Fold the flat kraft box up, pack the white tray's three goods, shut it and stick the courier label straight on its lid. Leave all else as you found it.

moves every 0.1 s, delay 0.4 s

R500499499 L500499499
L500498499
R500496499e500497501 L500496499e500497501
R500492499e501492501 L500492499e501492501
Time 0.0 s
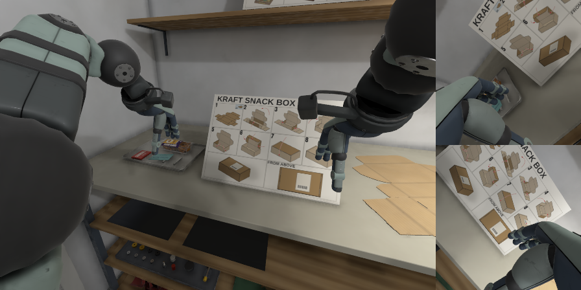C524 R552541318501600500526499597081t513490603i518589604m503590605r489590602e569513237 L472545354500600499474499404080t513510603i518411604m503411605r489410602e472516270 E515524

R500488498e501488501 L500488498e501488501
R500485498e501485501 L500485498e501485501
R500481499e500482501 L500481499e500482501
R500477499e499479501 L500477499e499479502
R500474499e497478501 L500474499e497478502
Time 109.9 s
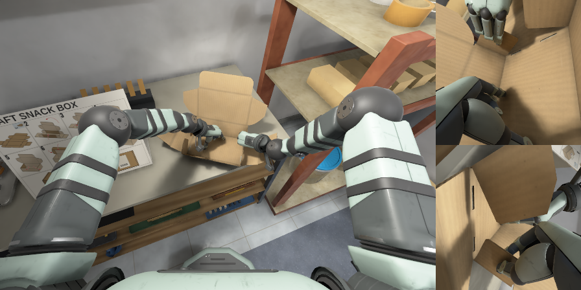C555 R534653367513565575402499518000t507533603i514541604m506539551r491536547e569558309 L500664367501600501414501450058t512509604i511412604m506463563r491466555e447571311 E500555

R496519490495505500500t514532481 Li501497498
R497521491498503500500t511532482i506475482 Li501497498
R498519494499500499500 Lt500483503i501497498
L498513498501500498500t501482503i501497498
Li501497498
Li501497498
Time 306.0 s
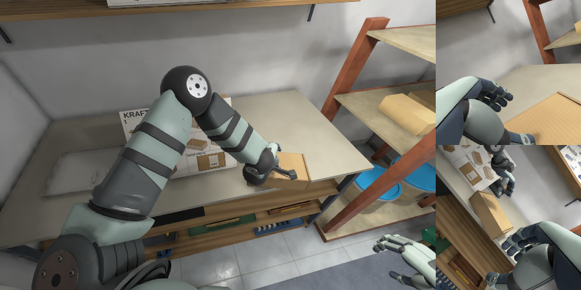C547 R596618273493597525475474593037t513514604i518564605m504564605r490564602e609534183 L557629354552582524491534406055t512494604i518428605m503427605r490427602e488544324 E533547

Le479532510
L500499498e481533507
L500499498500501500500e482533507
Le483532503
Le484533501
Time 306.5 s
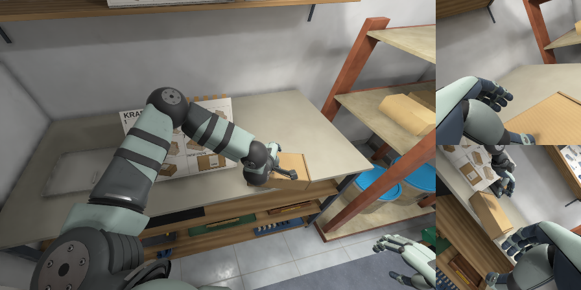C547 R596618272493597525475474593037t513514604i518564605m504564605r490564602e610535183 L557629354552582525491534406055t512494604i518428605m503427605r490427602e476560333 E533547

L502501497503500499500e491529499
L513507488512498501500e519520497
L524514479521497502500e546509493
L527521475525497502500e561502487
L522526479526498501500e563501481
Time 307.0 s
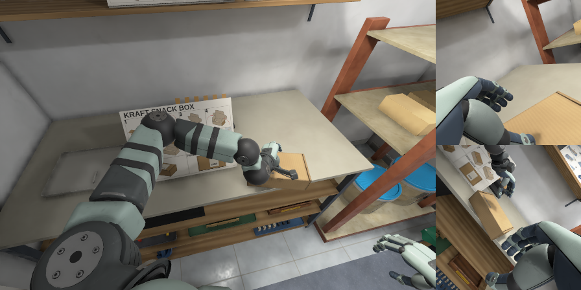C547 R596618272493597525475474593037t513514604i518564605m504564605r490564602e610535183 L557629354552582525490534407055t512494604i518428605m503427605r490427602e466577336 E533547

L513529486522499500500
L504531494517499499500
L499529502512500498500
L499522508509500499500
L500511512505500500500
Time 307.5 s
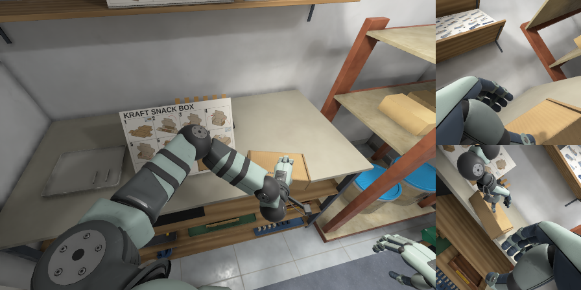C547 R596618273493597525475474593037t513514604i518564605m504564605r490564602e609534183 L567639345548568556492567426055t512494604i518427605m503427605r490427602e487583330 E533547

L500504514
L500500516
L500499516
L500499516
L500499515
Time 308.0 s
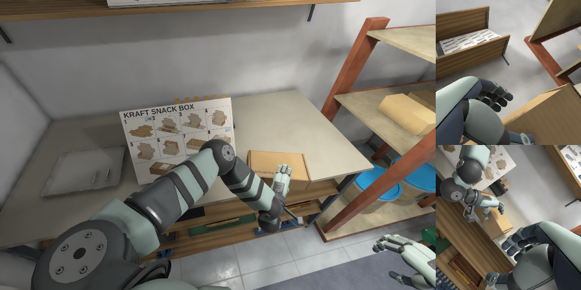C547 R596618273493597525475474593037t513514604i518564605m504564605r490564602e609534183 L568650347549556567493579439055t512494604i518427605m503427605r490427602e502588322 E533547

L500499514
L500498512
L498494500
L497487489499500500500
L497475489496500500500
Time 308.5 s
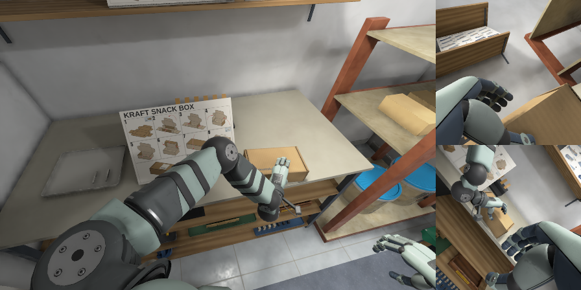C547 R596618273493597525475474593037t513514604i518564605m504564605r490564602e609534183 L569650357549556567493579439055t512495604i518427605m503427605r490427602e503585321 E533547

L498464495493500500500
L499459498492500500500
L499463499493500501500
L499477500
L499492500499500500500
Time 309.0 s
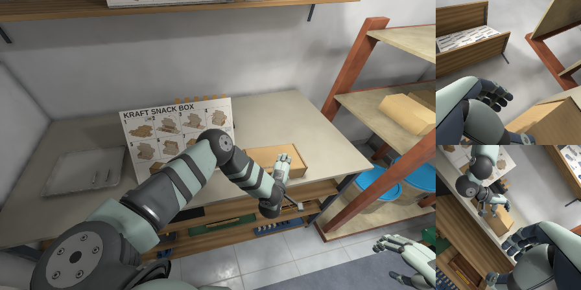C547 R596618272493597525475474593037t513514604i518564605m504564605r490564602e609534183 L569643356549559565493576436055t512495604i518427605m503427605r490427602e500581324 E533547

hold
hold
hold
hold
Le495499502
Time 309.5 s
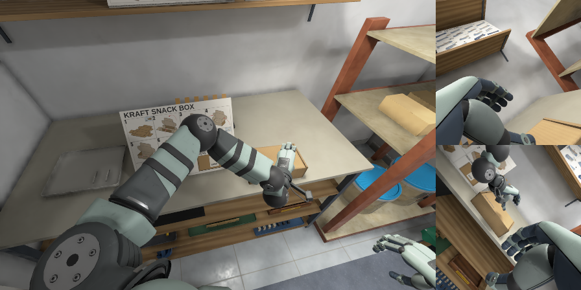C547 R596618272493597525475474593037t513514604i518564605m504564605r490564602e610535183 L569631356548565560492571430055t512495604i518427605m503427605r490427602e491574329 E533547

hold
Le493500503
L499499499
Le496501502
hold
Le498502501
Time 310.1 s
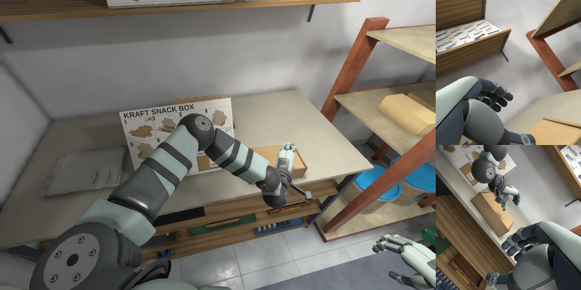C547 R596618272493597525475474593037t513514604i518564605m504564605r490564602e610535183 L569631356548565560493571430055t512495604i518427605m503427605r490427602e489575330 E533547

hold
Le500502500
Le500500499
Le502512499
L499499500e503516499
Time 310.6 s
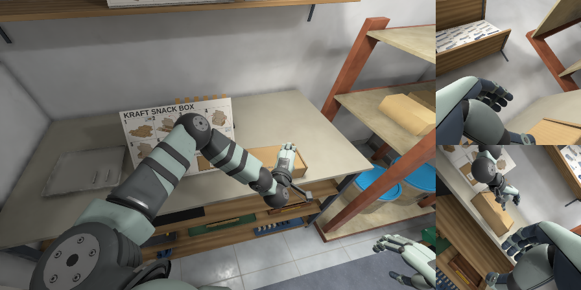C547 R596618272493597525475474593037t513514604i518564605m504564605r490564602e609534183 L569631355548565560493571430055t512495604i518427605m503427605r490427602e487575331 E533547

Le503517497
Le504516497
R505499500499497499500e500497506 L494495500501502500500e498507500
R525499502497489498500e500491520 L479483504502508502500e476487509
R542499505496482496500e504494529 L464471509502512505500e451472516
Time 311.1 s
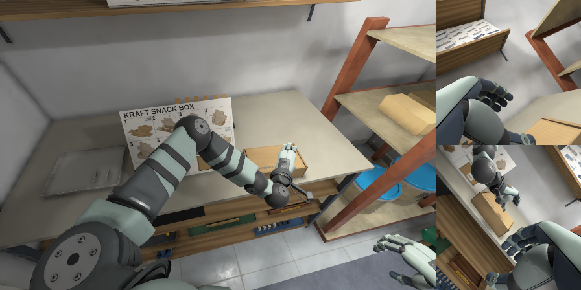C547 R596618272493597525475474593037t513514604i518564605m504564605r490564602e609534183 L570631355547565559492570429055t512495604i518427605m503427605r490427602e487578331 E533547

R550500506495478495500 L457468510501514506500
R550500506494478495500 L457468509501514506500
R551500505494478496500 L458466507501515506500
R551500505494478496500 L458466507501515506500
R551500505495478495500 L458468507501515506500
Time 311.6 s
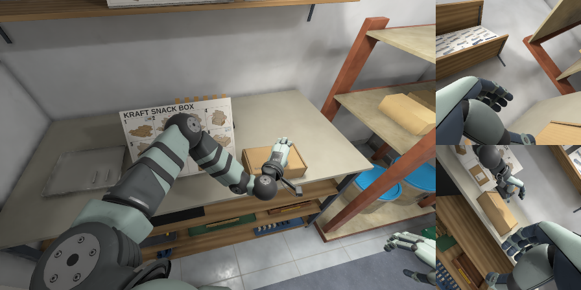C547 R606618274493598520461478589037t513514604i518564605m504564605r490564602e609532189 L562624358550566556483571432055t512495604i518427605m503427605r490427602e478575334 E533547

R550500505495479495500 L460469507501514506500
R545501504495482496500 L464472507500512506500
R540501503496484496500 L468475507500511505500
R530500502497487497500e503536530 L468475506501512505500
R515500500 L465471507501513506500
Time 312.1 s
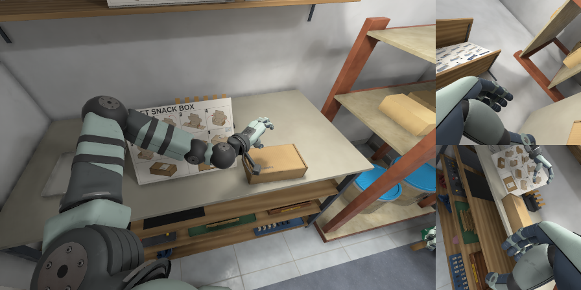C547 R635619276495600508427491567037t513514604i518564605m504564605r490564602e616540210 L541607362556571543458569442055t512495604i518427605m503427605r490427602e436563331 E533547

L460468508501514507500
L458466508501514507500
L459467508501514507500
L460467509501515507500
L469474507500512506500
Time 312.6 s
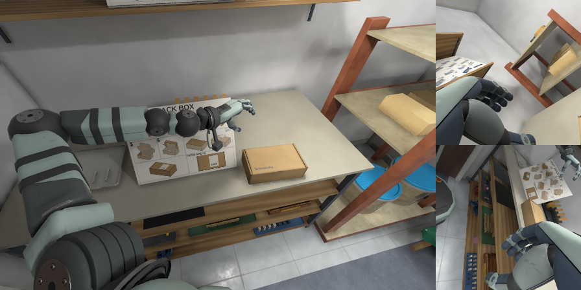C547 R653619277499600500411499546037t513514604i518564605m504564605r490564602e619557225 L522593365557576532439565454055t512495604i518427605m503427605r490427602e412563316 E533547

L484486502500506503500
hold
L500499498
hold
hold
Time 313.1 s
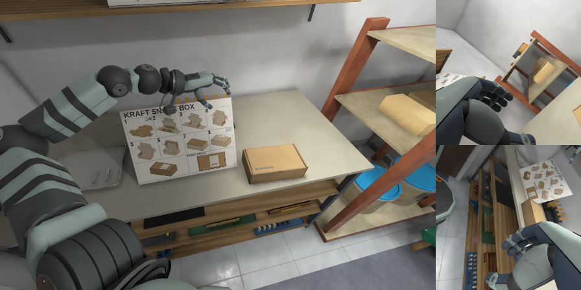C547 R653619277500600500412500547037t513514604i518564605m504564605r490564602e619557225 L502576370554582519423558473055t512495604i518427605m503427605r490427602e406566310 E533547

hold
R498499498 L500500498
hold
L500499498
hold
hold
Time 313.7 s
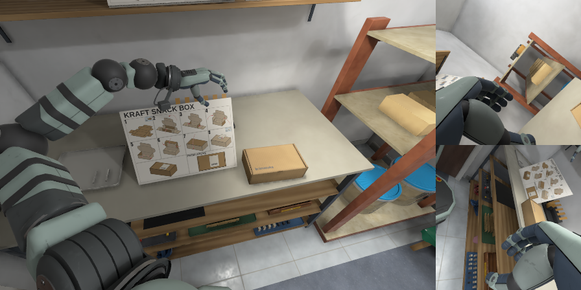C547 R653619277500600500412500547037t513514604i518564605m504564605r490564602e619557225 L501575370554582518422557474055t512495604i518427605m503427605r490427602e406565310 E533547

hold
Lt500501500i500498500
Lt500506501i501495501m501496501r500512497
Lt500511500i502488500m501490501r500530484
Lt501509500i502488499m502486500r501538464
Lt500510498m502488499r502526459
Li501496499r502511469
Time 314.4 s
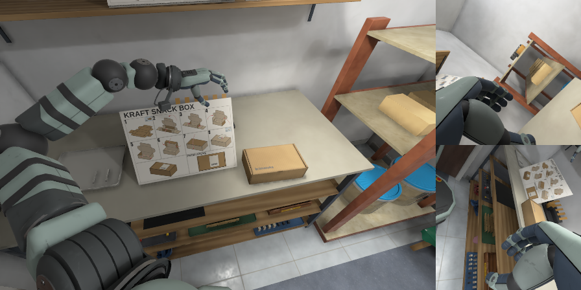C547 R653619277500600500412500547037t513514604i518564605m504564605r490564602e619556225 L502576370554582518422557474056t512495604i518427606m503427605r490427602e406565310 E533547

Lt500505499i500498500
Li500498500r500500495
Li500498500
hold
B501500501
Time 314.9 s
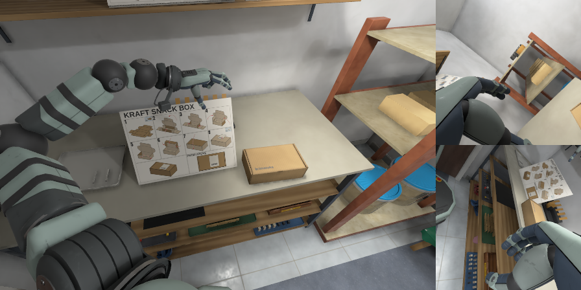C547 R653619277500600500412500547037t513514604i518564605m504564605r490564602e619556225 L502576370554582518422557474080t513508604i520414605m505412605r491466561e406565310 E533547

B505503509
B513507523
B522512539
B530516553
B536520563
B539522569
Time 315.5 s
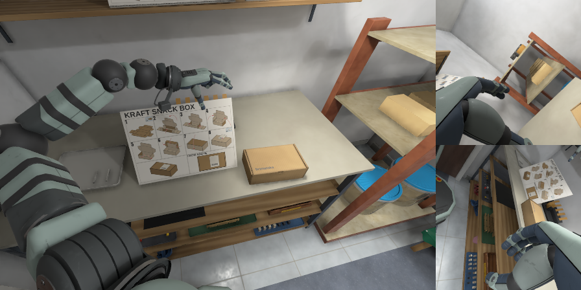C547 R653619277500600500412499547037t513514604i518564605m504564605r490564602e619556226 L502575370554582518422557474080t513510603i520411604m506411605r491466556e405565311 E533547

B540523572
B538522570
B536521565
B531518557
B525514545
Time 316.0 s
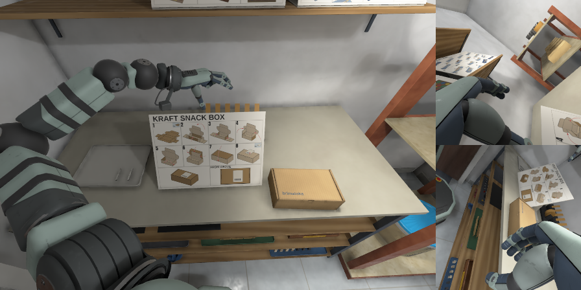C547 R653619278499600500412499547037t513514604i518564605m504564605r490564602e619556225 L502576370554582518422557474080t513510603i520411604m506411605r491466556e405565310 E533547

B517509530
B508504514
hold
hold
hold
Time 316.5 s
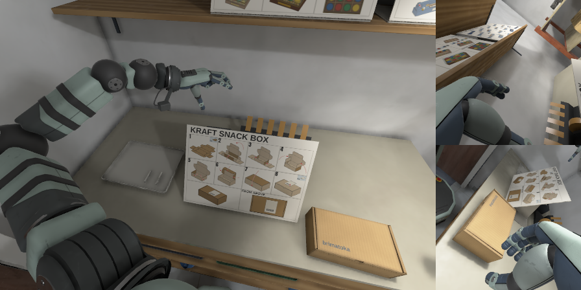C547 R653619277500600500412500547037t513514604i518564605m504564605r490564602e619556223 L501576369554582518422557474080t513510603i520411604m506411605r491466556e406566308 E533547

hold
hold
hold
hold
hold
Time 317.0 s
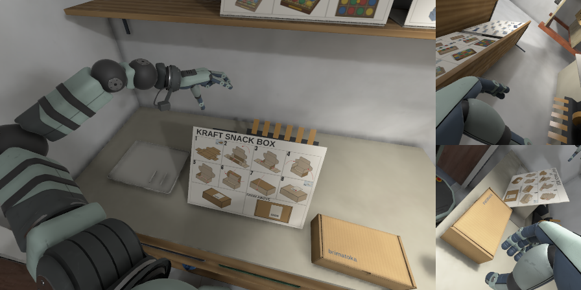C547 R653619277500600501412499547037t513514604i518564605m504564605r490564602e619556226 L501575370554582519422557474080t513510603i520411604m506411605r491466556e405566311 E533547

L500499498 E495501
E474504
E442509
E411513
E392515
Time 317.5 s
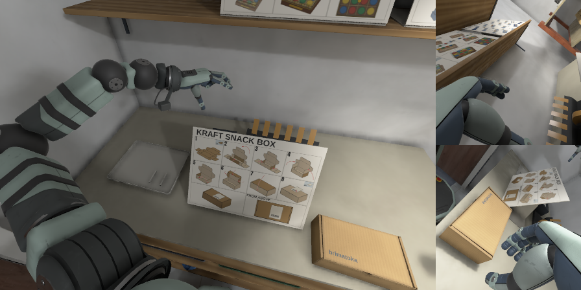C547 R653619277500600500412500547037t513514604i518564605m504564605r490564602e619556225 L501575370554582518422557474080t513510603i520411604m506411605r491466556e406565310 E533547

E394515
E415512
hold
hold
hold
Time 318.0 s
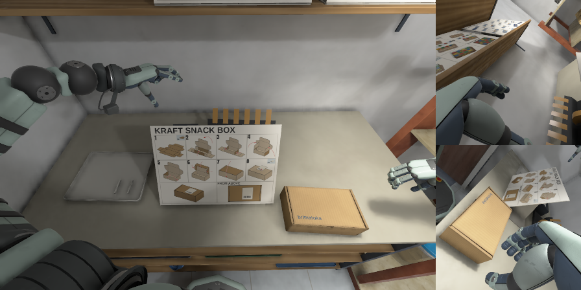C549 R631618321500600500402500518037t513514604i518564605m504564605r490564602e615555261 L459575363546582534434557451080t513510603i520411604m506411605r491466556e386564277 E515550

hold
hold
hold
hold
L483509504499502501500t500498501i500505501m500503500
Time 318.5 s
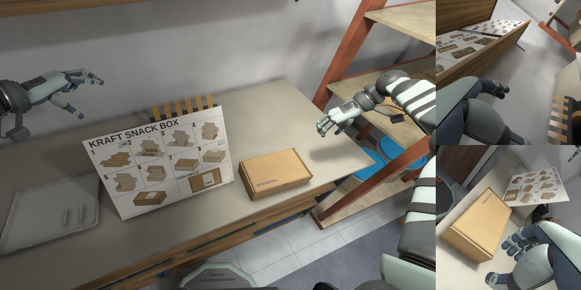C552 R599617355500600500401500488037t513514604i518564605m504564605r490564602e601554293 L422574345534582546451557434080t513510603i520411604m506411605r491466556e377564241 E498552

L466519511499504501500t500495501i500509501m500507500
L458525514499505501500t500491501i500511501m500510500
L459526513498505501500t500489501i500511500m500511500
L466530510498505502500t500490500i500511500m500511500
L474535507499505502500i500511500m500511500
L486540503499504501500t500497499i500511500m500511500
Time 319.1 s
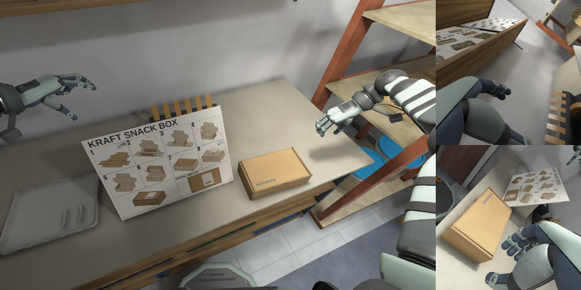C552 R599617355500600500401500488037t513514604i518564605m504564605r490564602e601554293 L415578347534583544449556435080t513509604i520416605m506414605r491466556e377563242 E498552

L496543499499503501500t500497498i500505500m500511500
L503544497499502501500t500494499i500505500m500505500
L506543496499501501500t500491500i500503500m500505500
L507543495499502501500t500489500i500503500
L507541495t500497500i500502500r500500499
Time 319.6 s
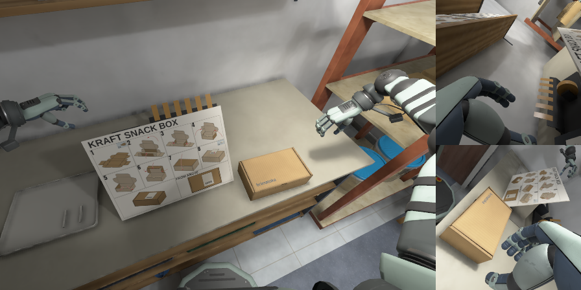C552 R599617355500600500401500488037t513514604i518564605m504564605r490564602e601554293 L399598352536585538441552439050t513496605i520434605m506432605r491466556e379561250 E498552

L505526496500501501500t500493499i500505499m500505499r500500498
Lt500499500i500501500m499500500r500501500
Lm499500500
Lt500499501m500498501r500500501
Li500499500
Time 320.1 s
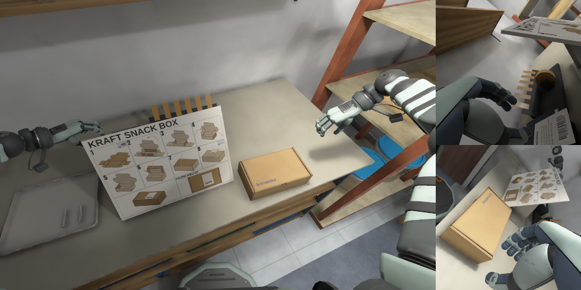C552 R599617355500600500401500488037t513514604i518564605m504564605r490564602e601554293 L402621350536586535438550440035t513486604i520438605m506439605r491466555e379567254 E498552

Li500499500
hold
L500498499
hold
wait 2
L498508497504500496500
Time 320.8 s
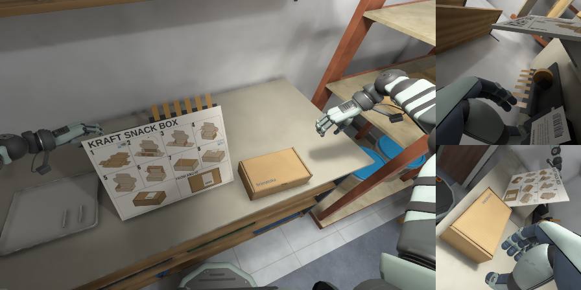C552 R599617355500600500401500488037t513514604i518564605m504564605r490564602e601554293 L402622350536587535438550440031t513483605i520439605m505439606r491466556e380567254 E498552

L496517495507501492500
L495522492508502490500
L496521493509502490500
L497521493509501491500
L498519494508501491500
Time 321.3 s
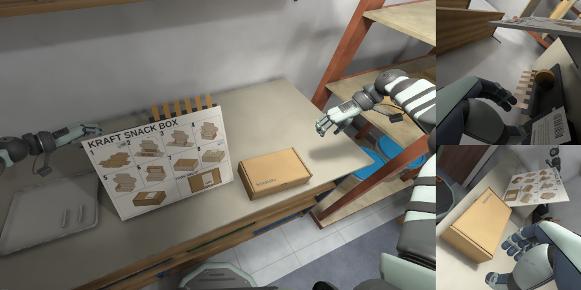C552 R599617355500600500401500488037t513514604i518564605m504564605r490564602e601554293 L401624350539584538440554442031t513483605i520439605m505439606r491466556e379569254 E498552

L499517495508501492500
L499518495507501492500
L499518495507501492500
L500522496508501492500
L503524500508500491500
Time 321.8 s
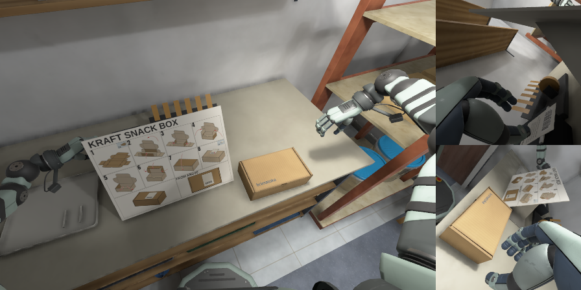C552 R599617355500600500401500488037t513514604i518564605m504564605r490564602e601554293 L399634347553570548449572453031t513483605i520439605m505439606r491466556e382585259 E498552

L506523503507500491500
L511515507506500493500
L515508511504500495500
L516502513502500498500
L516499513
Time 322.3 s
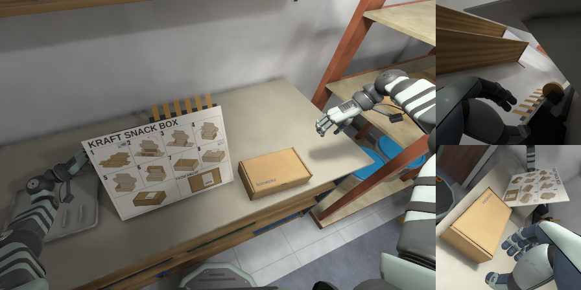C552 R599617355500600500401500488037t513514604i518564605m504564605r490564602e601554293 L400645347563554556460584464031t513483605i520439605m505439606r491466556e396611265 E498552

L515498512
L514498511
L509498506
hold
hold
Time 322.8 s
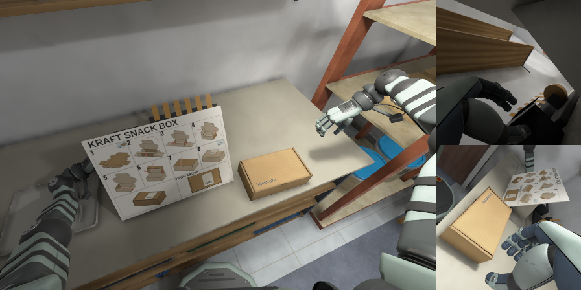C552 R599617355500600500401500488037t513514604i518564605m504564605r490564602e601554293 L407649353566547558465588469031t513483605i520439605m505439606r491466556e406616272 E498552

L500499498
hold
Lt499496500i500502500m500503500
Lt499494500i500505500m500506500
Lt500493500i500505500
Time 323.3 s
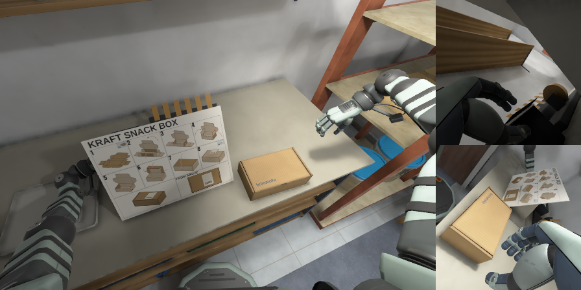C552 R599617355500600500401500488037t513514604i518564605m504564605r490564602e601554293 L410649356566547558465588469031t513483605i520439605m505439606r491466556e407616274 E498552

Lt500494500i500505500m500506500
Lt500494500i500505500m500506500
Lt500494500i500505500m500506500
Lt500494500i500505500m500506500
Lt500494500i500505500m500506500
Lt500494500i500506500m500506500
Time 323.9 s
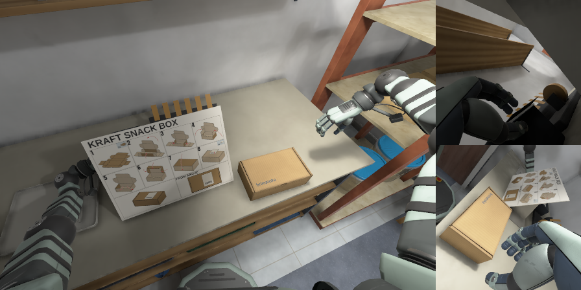C552 R599617355500600500401500488037t513514604i518564605m504564605r490564602e601554293 L410649356566547558465588469019t513476605i520444605m505445606r491466556e407616274 E498552

Lt500493500i500506500
Lt500495499i500506500m500501499
Li500503500m500504499
Lt501493497i499503498m499507497r500500499
Lt501488495i498505497m499510496r500500497
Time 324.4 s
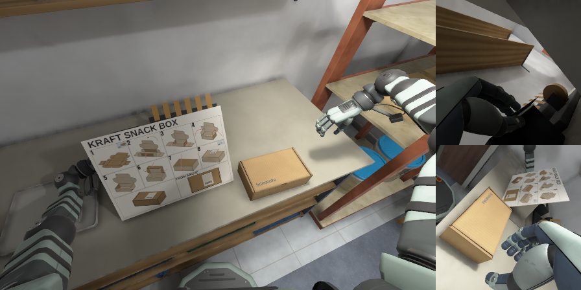C552 R599617355500600500401500488037t513514604i518564605m504564605r490564602e601554293 L410649356566547558465588469005t513469605i520450606m506452606r491466556e407616274 E498552

Lt501485494i498506496m499510494
Lt502486494i499506497
Lt502487495m499510495r500500498
Lr500500498
Lr500500498
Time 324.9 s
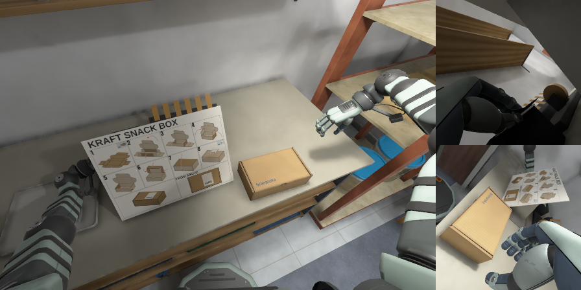C552 R599617355500600500401500488037t513514604i518564605m504564605r490564602e601554293 L410648356566547558465588469000t513464605i520455606m506453607r491466555e407616274 E498552

hold
Lr500500498
hold
hold
Lm498511495r500499498
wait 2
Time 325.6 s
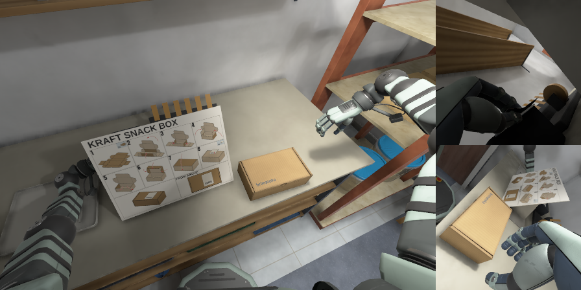C552 R599617355500600500401500488037t513514604i518564605m504564605r490564602e601554293 L410648356566547558465588469000t513463604i520455605m506453606r491466550e407616274 E498552

L500494498
L499487497r500499499
L497482496
L496478494e488492494
L496474493
L495471493
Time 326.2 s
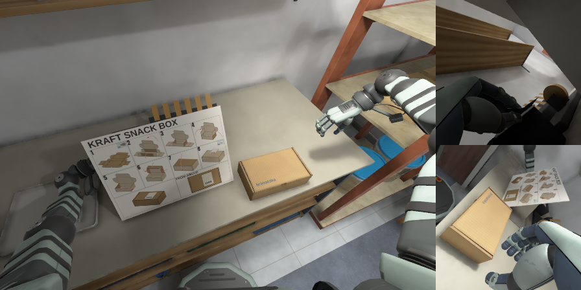C552 R599617355500600500401500488037t513514604i518564605m504564605r490564602e601554293 L410648356566547558465588469000t512463604i520455605m504454606r491465548e407616273 E498552

L494470493
L495472494
L497482495
hold
hold
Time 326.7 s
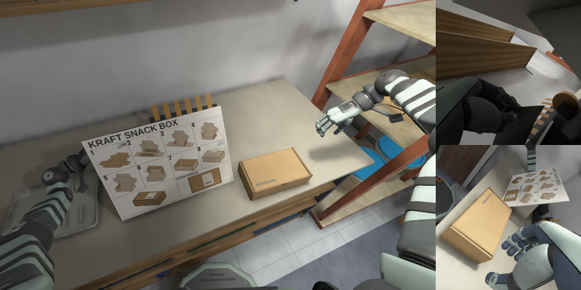C552 R599617355500600500401500488037t513514604i518564605m504564605r490564602e601554293 L408638354566547558465588468000t512463604i520455605m504455606r491464547e398610269 E498552

hold
hold
hold
Rt503502501i500503501m500501500
Rt524515499i501518499m499511502r500504501
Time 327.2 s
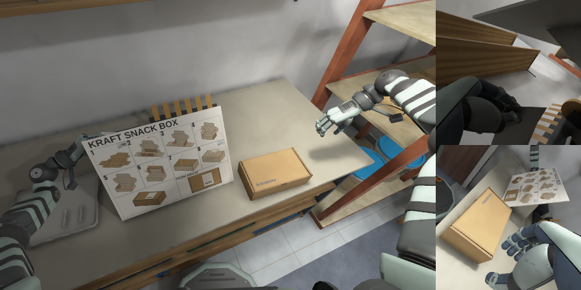C552 R599617355500600500401500488037t513514604i518564605m504564605r490564602e601554293 L406629353566547558465588469000t512463604i520455605m504455606r491464547e393605266 E498552

Rt541533488i502535493m499533500r499515501
Rt541549473i504549479m500550491r497541493
Rt519556462i504540478m501551480r497545486
Rt493547466i502520486m501534480r497536483
Rt487529478i501506494
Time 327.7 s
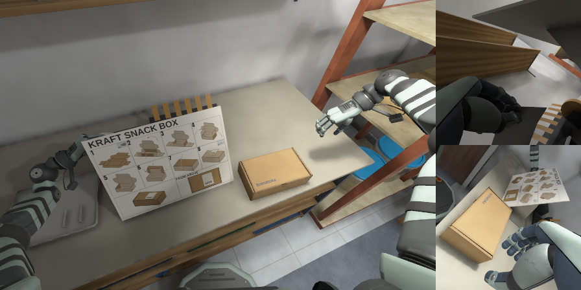C552 R599617355500600500401500488038t518517605i518568606m504566606r490565602e601554293 L406629352566547558465588469000t512463604i520455605m504455606r491464547e393605266 E498552

Rt491512491i500503496m500506494r499508493
Rt496504497m500503498r499506494
Rm500501499 L500487500
Rt498500501r500503497 L499466501499500501500
Rt499500501 L498451501499500502500
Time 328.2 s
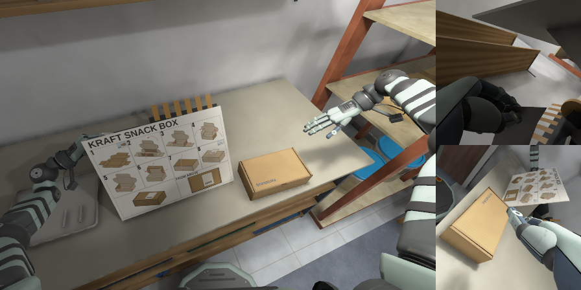C552 R599617355500600500401500488028t554580567i522617585m504625589r486613590e601554293 L406629352566547558465588469000t512463604i520455605m504455606r491464547e393605266 E498552

Rm500501500r500501499 L497448501499500502500
L497449501499500502500
L497448502498500502500t501487494i498507497m501508495
Rm500499500 L500448502
Rm500501498 L504448502499501501500e493475487
